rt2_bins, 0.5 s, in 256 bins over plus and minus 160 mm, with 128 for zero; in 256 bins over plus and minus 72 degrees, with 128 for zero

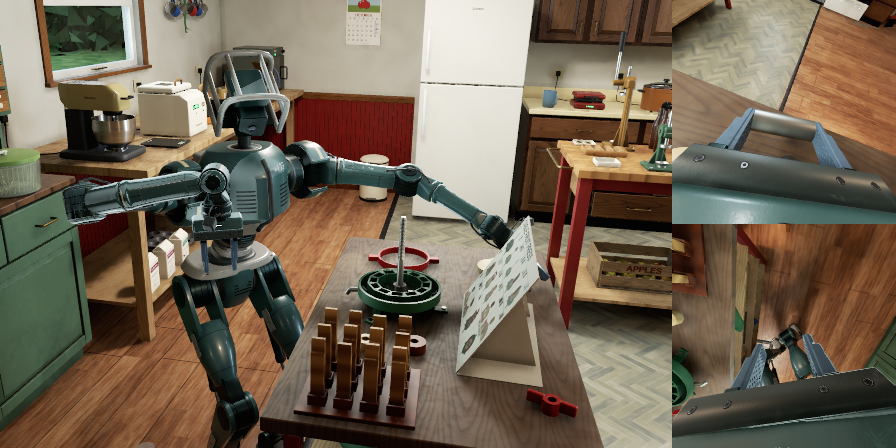R 362 -290 221, 2 1 -100, -47 -88 -2, 53. L 657 635 54, 51 57 -64, 74 -67 0, 76. Base. Camera 1517 -961 799, -70 63 -34, 66 75 2

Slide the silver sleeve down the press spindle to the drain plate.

0 128 128 169 128 128 128 133 128 128 169 128 128 128 102 128 128 128
